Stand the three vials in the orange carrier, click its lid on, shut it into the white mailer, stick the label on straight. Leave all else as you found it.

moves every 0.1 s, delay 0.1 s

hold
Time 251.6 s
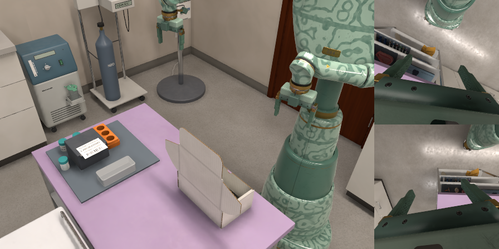C538 R483670611500600500580499440110e552605630 L594687494499600501580501441110e666639493

R500499500 L500499500
Re500502501 Le500503501
R500500500 L500500500
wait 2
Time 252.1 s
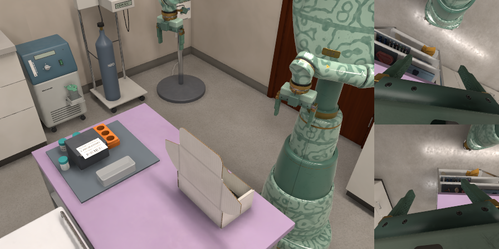C538 R483670611500600500580499440110e552605630 L594687494499600501581501441110e666639493

hold
L501500498
L500499492499501501500
L499496479496502504500
L497493463494503507500e510498470
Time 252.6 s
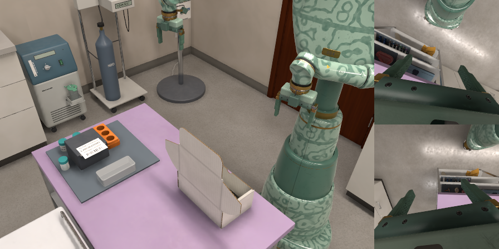C538 R483670611500600500580499440110e552605630 L593686491498600499580501440110e667639490

L496488448492505509500e514494456
R501499499 L496480434489508511500e518488447
L497470425486510513500e523480441
L499460420484511514500e528471438
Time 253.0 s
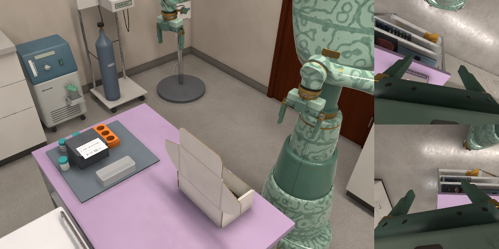C538 R483670611500600500580499440110e552606630 L591680467483597486573504432110e673634468

L502450419483512514500e532463439
L505441423482513514500e535456444
L508435429481513513500e537452451
L511433439482512511500e538451461
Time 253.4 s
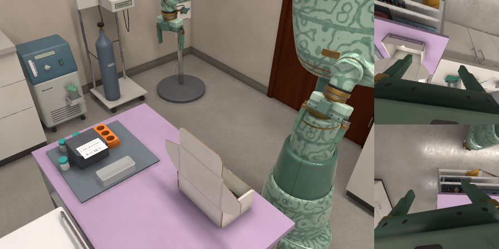C538 R483670611500600500580499440110e552606630 L591657434458585468559498419110e688616443

L514434450483511510500e537452470
L515438461484510508500e536456479
L515448472486509506500e530464487
L512458480489507505500e524473493
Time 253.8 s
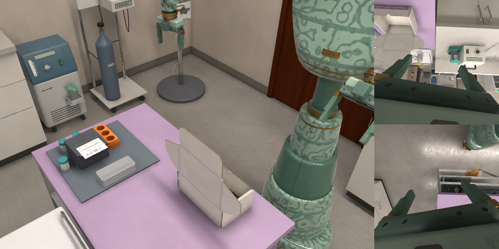C538 R483670611500600500580499440110e552606630 L596630414441569457546485413110e702597433

L508473488493504504500e516483497
L504486494
hold
L500499500500500500500
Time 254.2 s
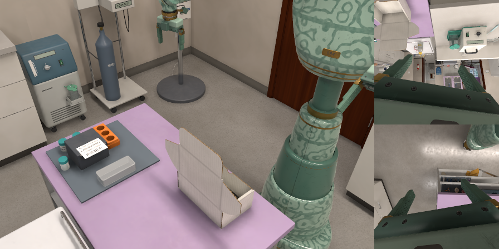C538 R483670611500600500580499440110e552606630 L599620409436562455542479412110e707592432

hold
hold
R500499499
R498499491498500501500
R495498476495501501500
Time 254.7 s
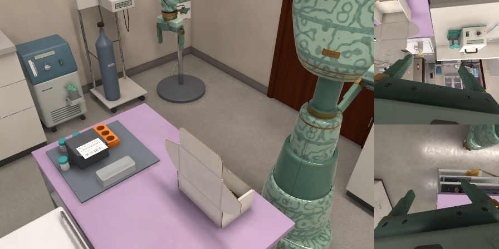C538 R483670610500600499580499440110e551606630 L599620409436562455542479412110e707592432

R491496458492502502500
R488491442488503502500
R488485427485504502500
R488477415482504502500e479499480
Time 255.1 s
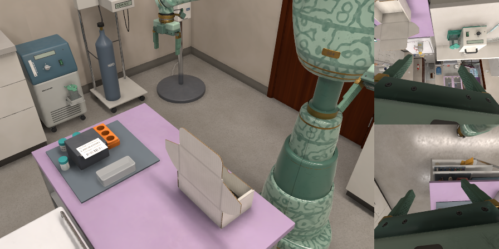C538 R478667586497598483578492437110e546607623 L599620409436562455542479412110e706592432

R491469407479505501500e477496478
R495459405478506499500e476494476
R500450403478506497500e475491474
R505444408478506495500e476487475
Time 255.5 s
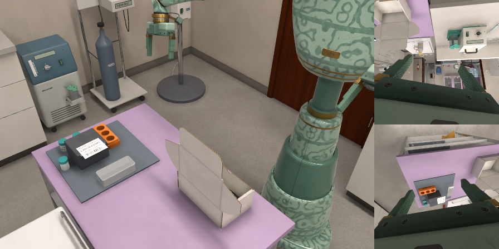C538 R474651546495589455572472436110e535604614 L599620409436562455542479412110e706592432

R510439417478505493500e478484478
R515437427480505491500e480482480
R517438437482506490500e482480483
R518441448484505489500e486479487
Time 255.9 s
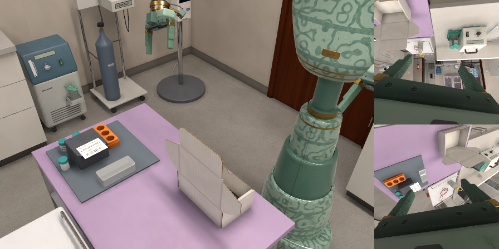C538 R479625513499574433562447442110e525596605 L599620409436562455542479412110e706593432

R518447459486505489500e488479490
R517453469489504490500e491481494
R515461477491504490500e493484496
R513468483493503492500e495487497
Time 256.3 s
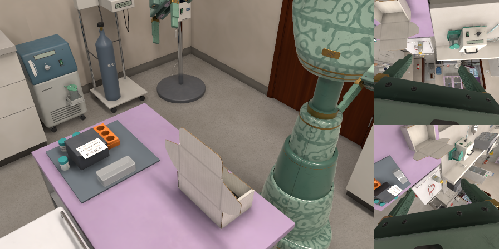C538 R486606498504562421549430448110e521588601 L599620409436562455542479412110e706593432

R509476489495502494500e497490499
R506485494496501496500e498493500
hold
R501498500
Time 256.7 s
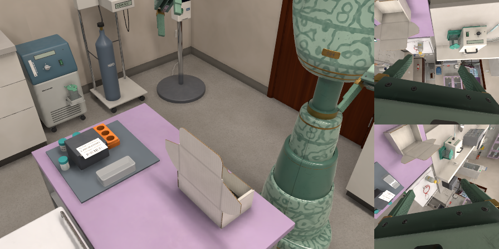C538 R488599495506557418543424451110e520585601 L599620409436562455542479412110e706593432

hold
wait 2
B500499501
B500495504
B499491508
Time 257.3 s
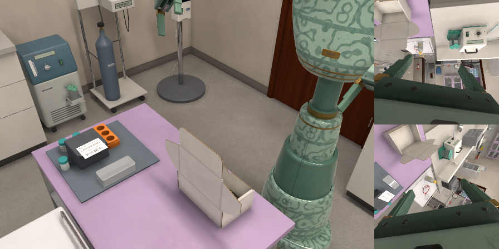C538 R488598495507557418543424451110e519585601 L600620409436562455543479412110e706592433

B499487512
B499482516
B498477520
B498473524
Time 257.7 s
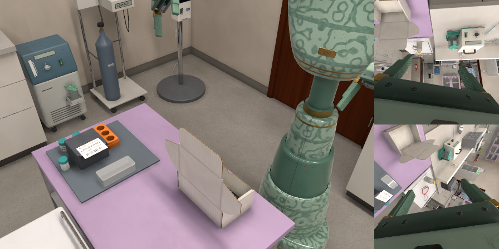C538 R485598493510557418545424453110e511585600 L600620412438562452546480414110e706592441

B498469527
B498466530
B498463533
B498460536
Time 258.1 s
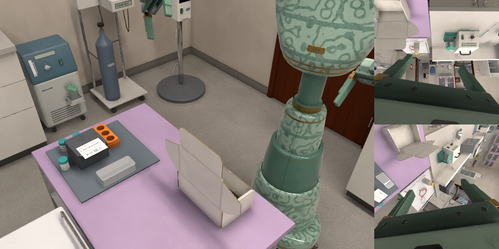C538 R479598488517557419549424457110e495585597 L601620417442562447553479418110e703593456

B498457538
B498454541
B498453542
B498452542
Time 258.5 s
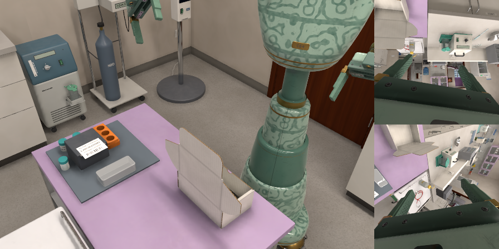C538 R472598481526557422554424463110e474585591 L601620425449562441562479425110e698593476

B498451543
B498450545
B497450544
B497450544
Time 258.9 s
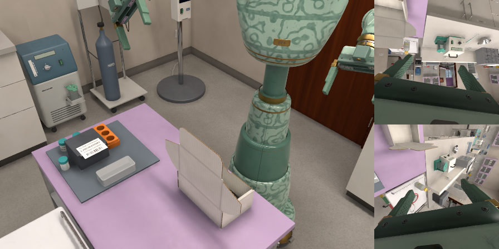C538 R465598472536557426558424470110e452585581 L600620433457562434572479434110e690593497

B498452542
B498453541
B498455540
B498457538
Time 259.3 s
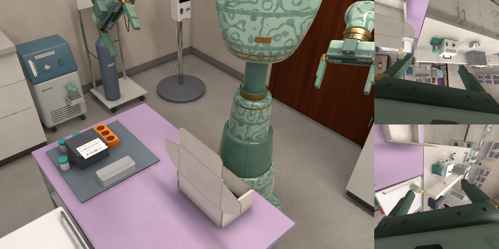C538 R459599463545557431561424478110e433585569 L598620441466562430580479443110e679593515

B498459536
B498463533
B498466530
B498470527
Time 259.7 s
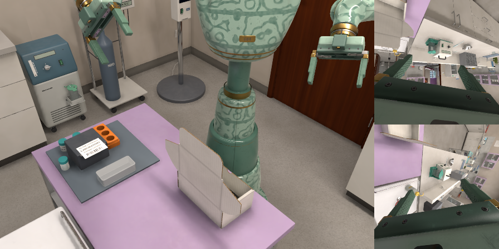C538 R455599454552557436563424485110e419585558 L595620447473562426585479452110e669593529

B498474524
B498478520
B499482516
B499486512
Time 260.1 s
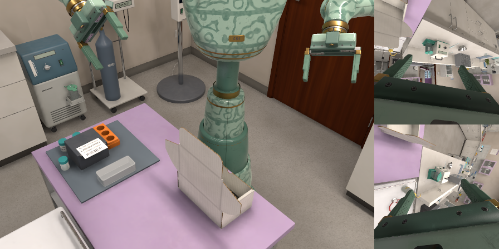C538 R453599449556557440564424489110e411585550 L594620451479562425588479458110e662593537

B499491508
B500495504
hold
hold
